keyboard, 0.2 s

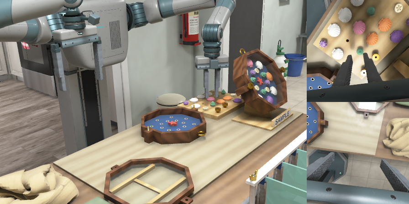R -240 300 1042, 0 100 0, -70 0 -72, 128. L 222 482 1383, 0 100 0, 100 0 8, 30. Base. Camera 566, -2 34 94, 100 5 0

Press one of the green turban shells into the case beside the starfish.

L> d3 f6 w3 e1
